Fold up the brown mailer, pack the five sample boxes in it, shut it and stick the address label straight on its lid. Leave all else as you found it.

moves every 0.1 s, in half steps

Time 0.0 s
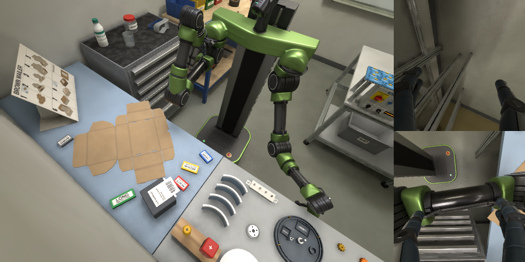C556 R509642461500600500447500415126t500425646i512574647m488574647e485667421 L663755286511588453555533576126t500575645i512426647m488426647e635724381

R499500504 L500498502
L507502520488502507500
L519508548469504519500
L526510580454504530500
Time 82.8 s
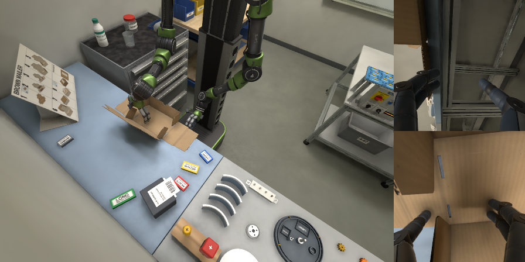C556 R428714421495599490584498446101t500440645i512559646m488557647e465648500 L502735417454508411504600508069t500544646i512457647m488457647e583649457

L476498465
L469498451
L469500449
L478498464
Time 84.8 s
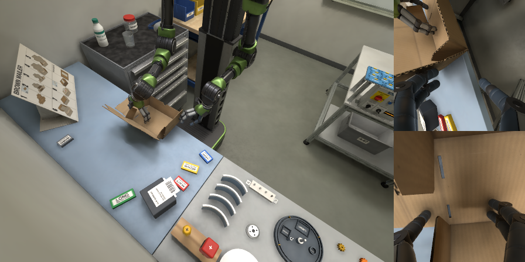C556 R429714421495599490584498446101t500439645i512559646m488557647e465648500 L499703406429567479564574520071t500544646i512455647m488457647e577647484

L467468484499564506500i500500499
L467470484498564508500
L465470483498564508500i500499500
L456474485500560510500
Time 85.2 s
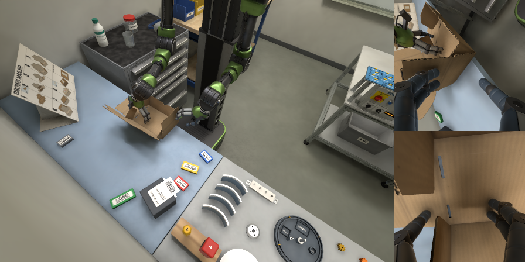C556 R429714421495599490584498446101t500439645i512559646m488557647e465648500 L493698404423564506564577496070t500544646i512457646m488457647e568650475

L444478486503556513500
L433486486503550511500
L431492487501546504500
L432502492493540488500
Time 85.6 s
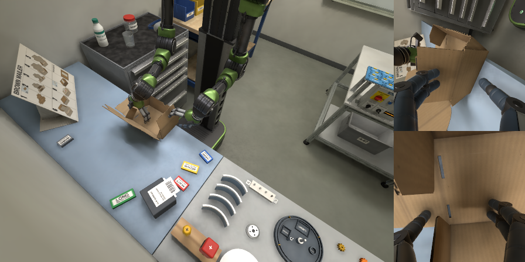C556 R429714421496599490584498446101t500439645i512559646m488557647e465648500 L483695402425559531555581478070t500544646i512457646m488457647e560651462

L437512497483534469500
L444524501474526455500i500499501
L456530504472518448500
L472524504475508459500
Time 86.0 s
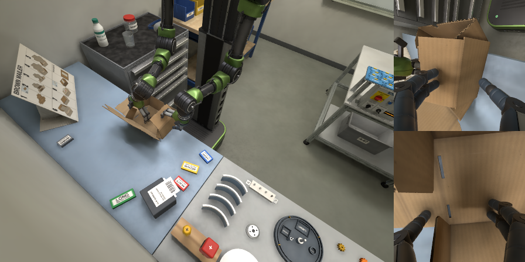C556 R429714421495599490584498446101t500439645i512559646m488557647e465648500 L474699401446576535564565459071t500544646i512455647m488456647e552651452

L485514502i500502500m500501500
Lm500502500
hold
Li500502500
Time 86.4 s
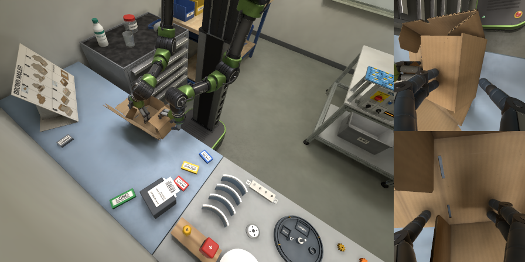C556 R429714421495599490584498446101t500440645i512559646m488557647e465648500 L473700401454583530570555454071t500544646i512456647m488456647e549650451

Li500503500m500503500
L508492500509496513500
L519480498521494532500
L537474499527486548500i500503500m500503500
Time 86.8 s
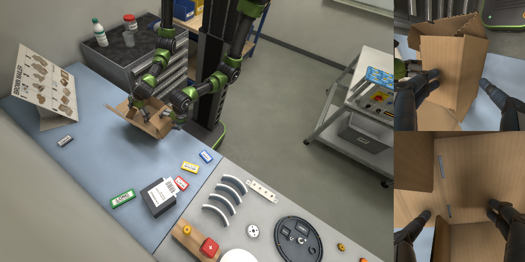C556 R428714421495599490584498446101t500440645i512559646m488557647e465648500 L474698401445576535565565460069t500544646i512457647m488457647e551651451

L553474501528478552500
L565484485527480550500m500501500
L568500465522488545500m500499500
L558512448522498545500
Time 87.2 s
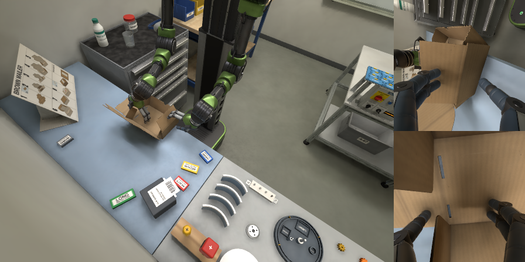C556 R429714421495599490584498446101t500440645i512559646m488557647e465648500 L484696398424552539546586477068t500544646i512459647m488458647e558651457

L542518445523500547500i500499500
L525514457520500538500m500499500
L512508476511500523500
Li500499500
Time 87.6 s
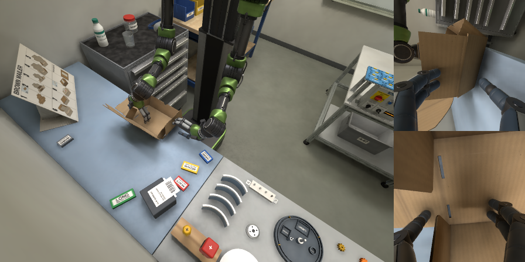C556 R429714421496599490584498446101t500439645i512559646m488557647e465648501 L488698391416531544527595486069t500544646i512458647m488458647e556651451

hold
L500498502i500499500
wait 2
Li500499500
L500498502
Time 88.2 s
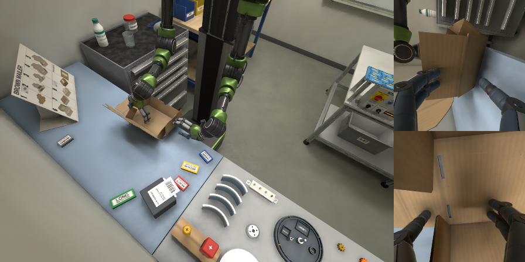C556 R429714421496599490584498446101t500439645i512559646m488557647e465648500 L488697391415531544527595486069t500544646i512458647m488458647e556651450

hold
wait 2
R503486511
R503456511
R501424506
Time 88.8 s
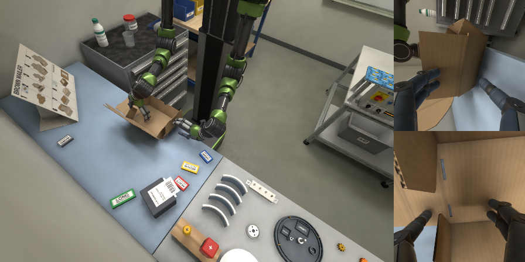C556 R429710422496599491584498446099t500441646i512558646m488557647e465648502 L488697391416531544527595486069t500544646i512458647m488458647e557651451

R500404502t500499500m500501500 Li500499500
R501400504t500499500
R494402507498504501500
R456416520490518508500
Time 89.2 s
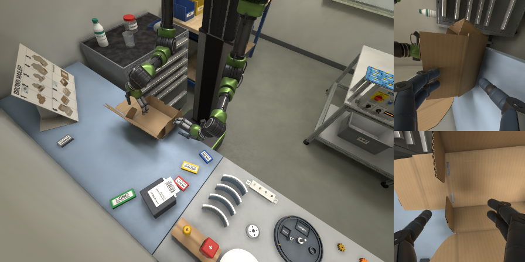C556 R428694422495599490583498445100t500440646i512558646m488558647e465648502 L488697391416531544527595486069t500544646i512457647m488458647e557651451

R413432534481534518500
R377452546475550525500
R362468549472560528500
R358486543474566531500
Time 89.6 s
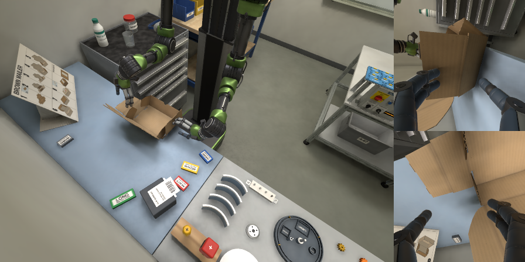C556 R408686429478595480565499424100t500440646i512558646m488558647e463649505 L488697391416531544527595486069t500544646i512457646m488458647e557651451

R359504536476572531500
R369522523477576527500
R379536516478578523500
R395548507479580518500
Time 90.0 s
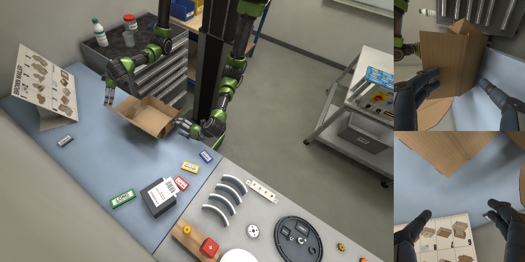C556 R386689433455588482526494404100t500440646i512558646m488558647e458647502 L488697391416531544527595486069t500544646i512457646m488458647e557651451

R407556502481582512500
R422558497483582504500
R435558494482582498500
R452554492480580489500
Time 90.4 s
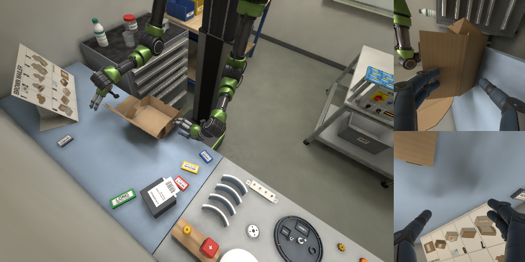C556 R372700432448586497479484403100t500440646i512558646m488558647e447641490 L488697391416531544527595486069t500544646i512457646m488458647e557651451

R466548489480580483500
R480540491479578476500
R490530491478578472500
R502522492477576468500
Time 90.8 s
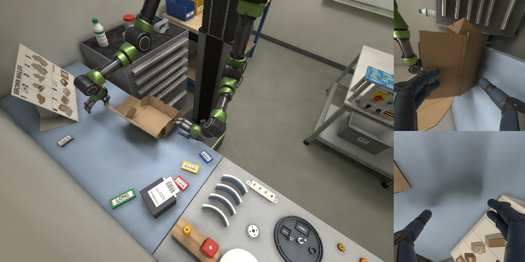C556 R369707431461592507437479426100t500440646i512558646m488558647e434630479 L488697391416531544527595486069t500544646i512457646m488458647e557651451

R510514494478574464500
R517506496479570460500
R523498497480568456500
R531492499481568452500
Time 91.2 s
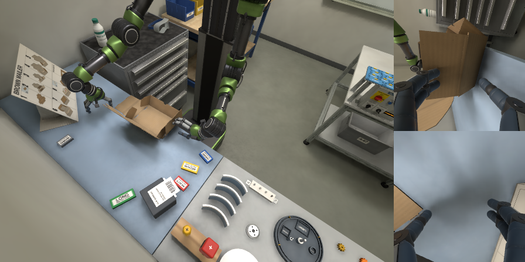C556 R372709429486599507409490460100t500440646i512558646m488558647e421619475 L488697391416531544527595486069t500544646i512457646m488458647e557651451

R536486503481568450500
R542480506484566449500
R546478507486564447500
R550476508491564444500
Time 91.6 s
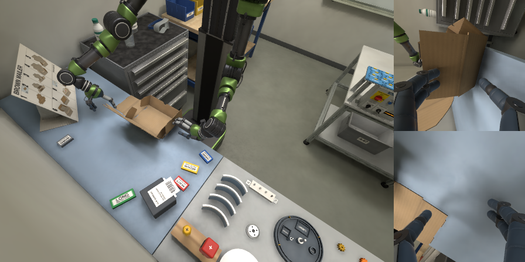C556 R379706429517599498401517498100t500440646i512558647m488558647e413614478 L488697391416531544527595486069t500544646i512457646m488458647e557651451

R553474511495564443500e472496532
R555472511500564442500e495532546
R556474514502562443500e522568561
R558476514506562444500e538578565
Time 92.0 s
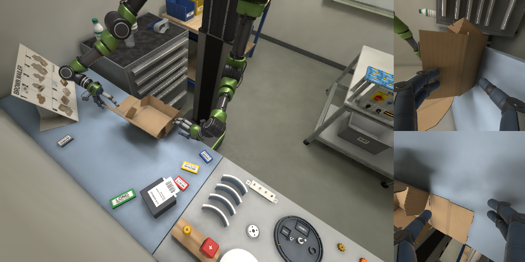C556 R388702430545588486418547533100t500440646i512558647m488558647e411617485 L488697391416531544527595486069t500544646i512457646m488458647e557651451

R560478515509562445500
R562482515515562446500
R560486515519562447500
R561490513525562448500
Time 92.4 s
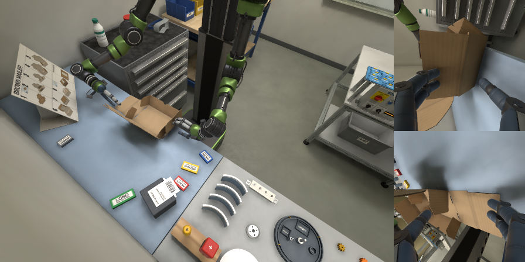C556 R397699432562575475448562559100t500440646i512558647m488558647e421631496 L488697391416531544527595486069t500544646i512457646m488458647e557651451

R559496512529562449500
R559502512535560451500
R559506512540560454500
R557512512545558460500
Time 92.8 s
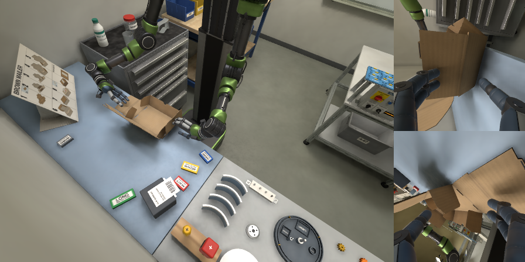C556 R407699433571562465491557582100t500440646i512558647m488558647e436642507 L488697391416531544527595486069t500544646i512457646m488458647e557651451

R555518511548558464500
R551528509551556467500
R550534508556556473500
R548542506559554477500
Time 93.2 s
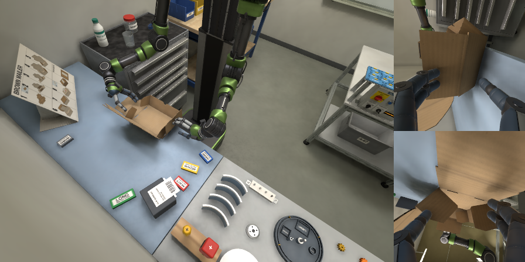C556 R416704435570559460533523592100t500440646i512558647m488558647e452649515 L488697391416531544527595486069t500544646i512457646m488458647e557651451

R544546505560550484500
R530534503542536490500
R514518501524520496500
hold
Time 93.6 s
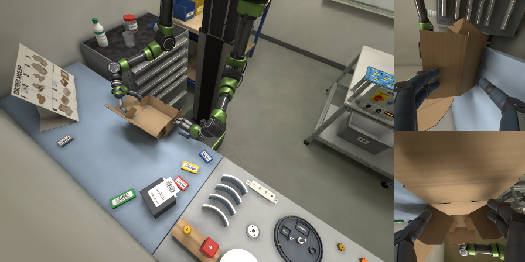C556 R421709435566564461551501586100t500440646i512558647m488558647e461651519 L488697391416531544527595486069t500544646i512457646m488458647e557651451

hold
R501500502
hold
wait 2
R503498505
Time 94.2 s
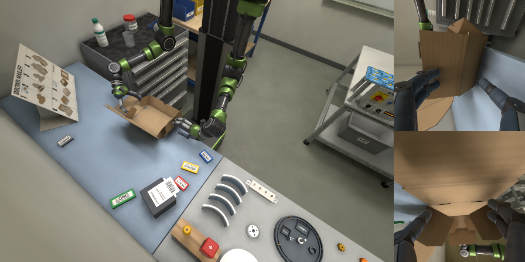C556 R421710435566565461551499586100t500440646i512558647m488558647e461651520 L488697391416531544527595486069t500544646i512457646m488458647e557651451

R503496505
hold
R501498502
hold
hold
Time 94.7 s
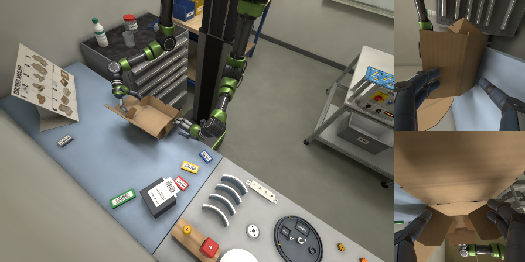C556 R421710435566565461551500586100t500440646i512558647m488558647e462651520 L488697391416531544527595486070t500544646i512457646m488458647e557651451

Rt500499500i500502500m500502500
Rt500489498i500511498m500511498
Rt500473492i500526493m500527493
Rt500466487i500537486m500538486
Rt500469485i500531486m500531486
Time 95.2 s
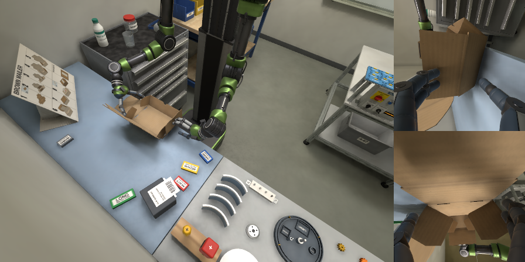C556 R421710435566565461551500586126t500413637i512587639m488588639e462651520 L488697391416531544527595486069t500544646i512457646m488458647e557651451

Rt500479487i500522487m500521487
hold
hold
Rt500498498
R506500499
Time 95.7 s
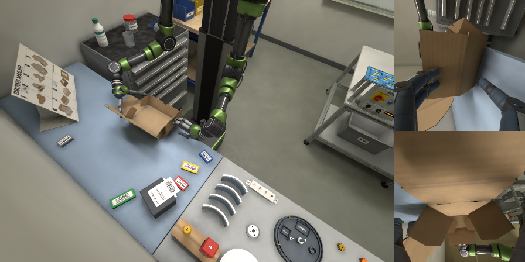C556 R421710435566565461551500586126t500397627i512602629m488602629e462651520 L488697391416531544527595486070t500544646i512457646m488458647e557651451

R517506490498498500500
R529512482 L496500507
R534514479 L481506520503500505500
R534512479 L466512531504500509500
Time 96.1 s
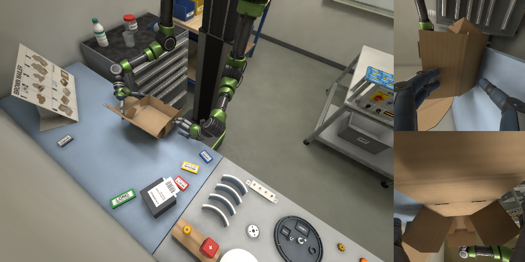C556 R425711433566564461550500586126t500397627i512602629m488602629e462651520 L487698392415530544527595486070t500544646i512457646m488458647e557651451

R529508482 L458514537505498512500
R524504487 L460514536505498512500
L466512531506500510500
L474508522504500507500
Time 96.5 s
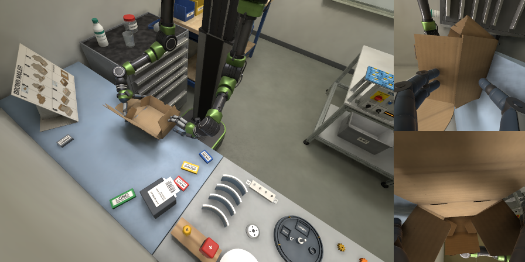C556 R428712430566564462550500586126t500397627i512602629m488603628e464651520 L480700398414523545521597490070t500544646i512457646m488458647e557651453

L485504513
Li500501500
hold
hold
